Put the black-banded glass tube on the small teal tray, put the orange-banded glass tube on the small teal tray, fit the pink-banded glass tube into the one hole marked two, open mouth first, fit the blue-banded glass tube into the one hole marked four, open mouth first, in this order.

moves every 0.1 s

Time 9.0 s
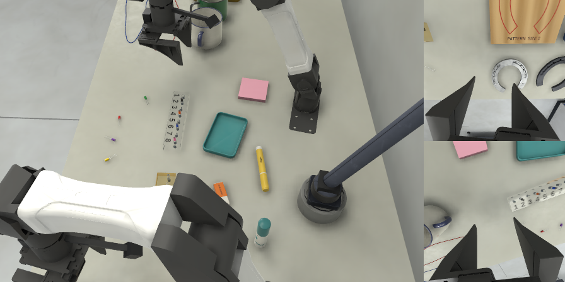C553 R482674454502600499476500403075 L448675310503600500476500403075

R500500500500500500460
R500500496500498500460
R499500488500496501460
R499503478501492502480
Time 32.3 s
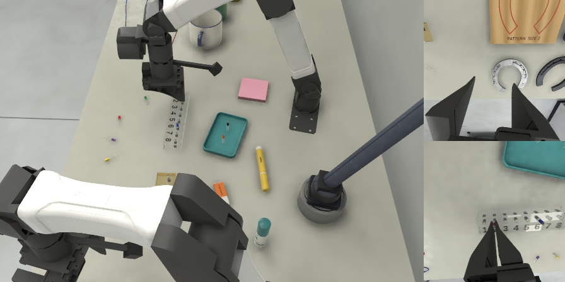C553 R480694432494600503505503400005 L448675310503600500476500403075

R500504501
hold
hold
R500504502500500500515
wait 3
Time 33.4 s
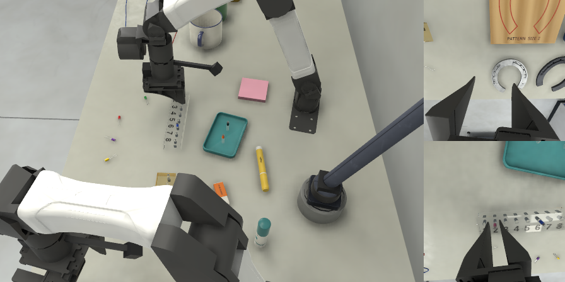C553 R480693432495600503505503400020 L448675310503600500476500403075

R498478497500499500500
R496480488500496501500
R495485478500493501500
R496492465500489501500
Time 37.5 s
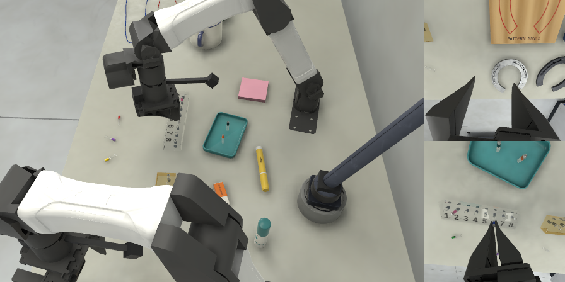C553 R478687410495600502529503404005 L448675310503600500476500403075

R500496525500508501500
R501500526500508500500
R501503522500506500500
R501505515500504500500
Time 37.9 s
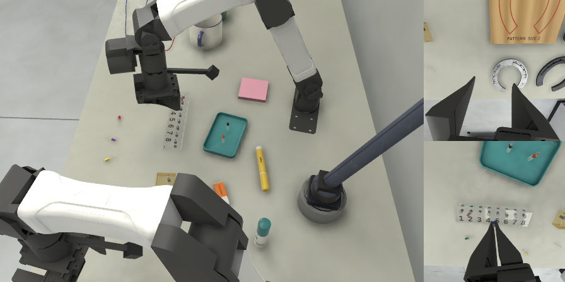C553 R478686418495600502520503402005 L448675310503600500476500403075

R501505510
R500504506
R499502503500501501500
hold
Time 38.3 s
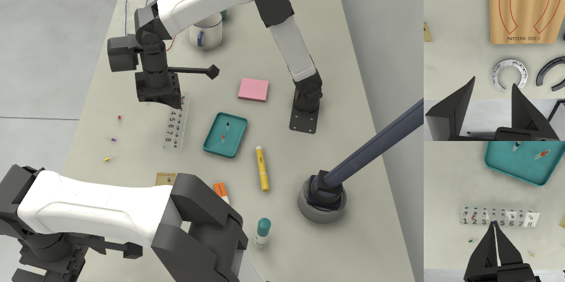C553 R478688420495600502519503402005 L448675310503600500476500403075

hold
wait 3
R500500502
R501501502
R501505502
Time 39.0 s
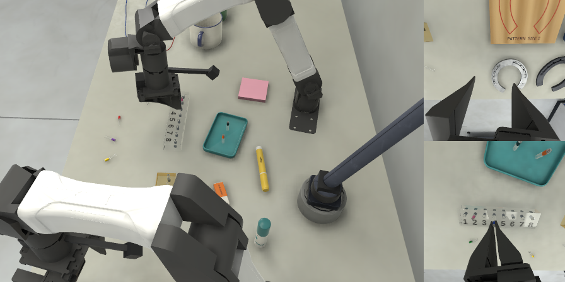C553 R478689420495600502518503402005 L448675310503600500476500403075

R500508501
R500507501
hold
hold
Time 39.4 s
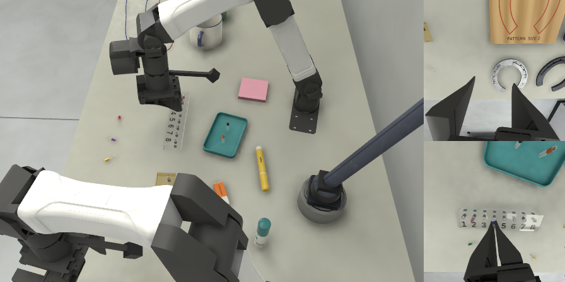C553 R478691420494600502518503402005 L448675310503600500476500403075

hold
R500503501
R500506501
R499507501
R499507501
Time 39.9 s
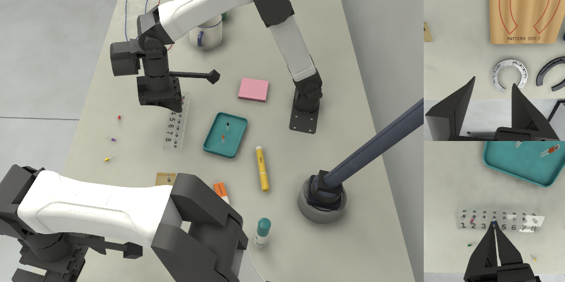C553 R478692420494600502518503402005 L448675310503600500476500403075

R500506501
R500506502
hold
R500503501
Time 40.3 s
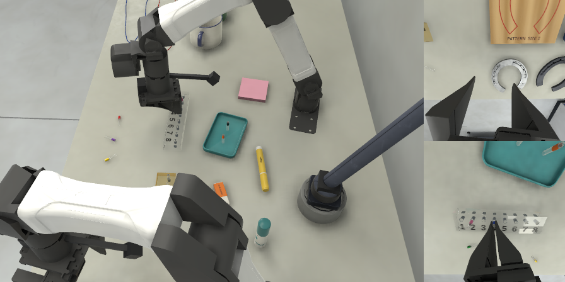C553 R478694420494600502518503402005 L448675310503600500476500403075

hold
hold
R500503502500500499515
hold
R500502501500500500500
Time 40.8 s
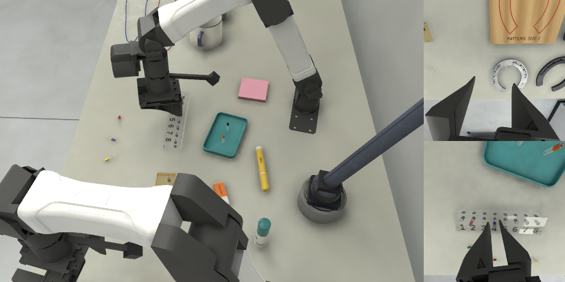C553 R478694420494600502518503402020 L448675310503600500476500403075

hold
R500500501
R500498501
R500492501
R499484500
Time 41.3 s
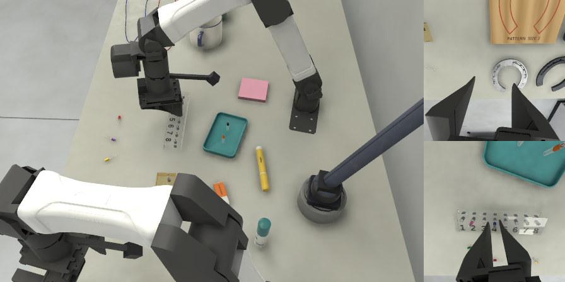C553 R478694421495600502518503402020 L448675310503600500476500403075

R498475504500501501500
R499468512500504501500
R502466523500508501540
R504466534500512501540
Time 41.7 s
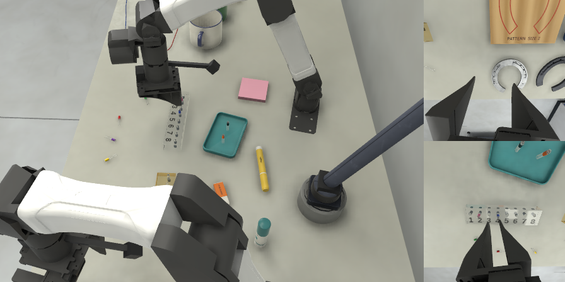C553 R478685424495600503514503401022 L448675310503600500476500403075

R505472542500514500540
R505480546499516500531
R505489546500515500500
R505494541500514501500
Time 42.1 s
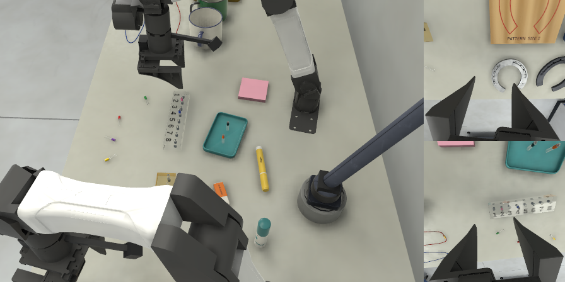C553 R480678439496600503497503400074 L448675310503600500476500403075

R504496532500512501500
R504497525500509501500
R503497517500506501500
R502497510500504501500
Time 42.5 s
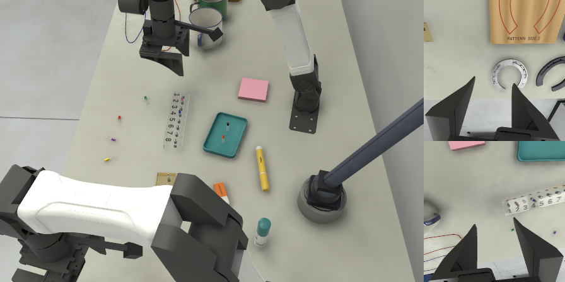C553 R481677449495600504485503401074 L448675310503600500476500403075

hold
hold
hold
hold
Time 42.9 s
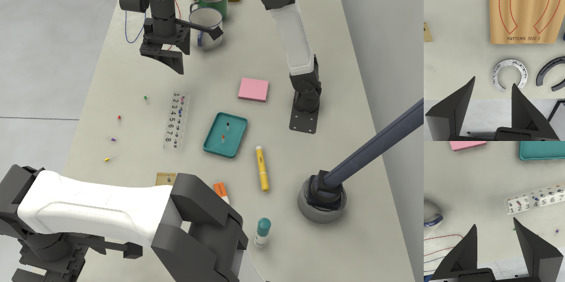C553 R481677450496600504484503401074 L448675310503600500476500403075

hold
hold
hold
hold
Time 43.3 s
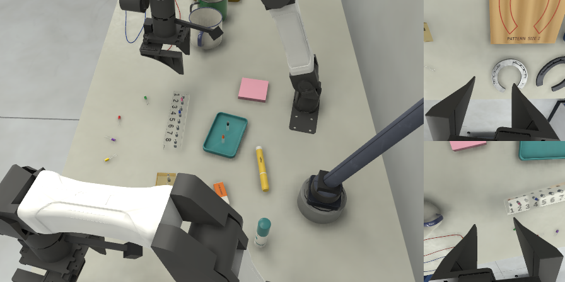C553 R481677450496600504484503401074 L448675310503600500476500403075

hold
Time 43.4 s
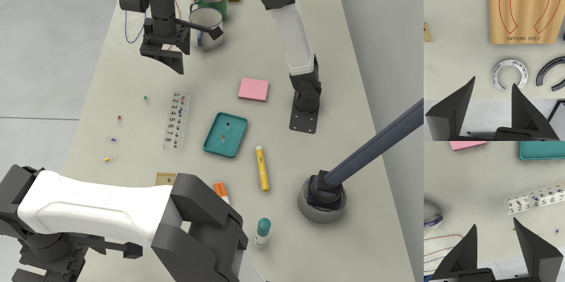C553 R481677450496600504484503401074 L448675310503600500476500403075

hold
hold
hold
hold
hold
hold
hold
hold
hold
hold
hold
hold
hold
hold
hold
hold
hold
hold
hold
hold
hold
hold
hold
hold
hold
hold
hold
hold
hold
hold
hold
hold
hold
hold
hold
hold
hold
hold
hold
hold
hold
hold
hold
hold
hold
hold
hold
hold
hold
hold
hold
hold
hold
hold
hold
hold
hold
hold
hold
hold
hold
hold
hold
hold
hold
hold
hold
hold
hold
hold
hold
R500498501
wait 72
done
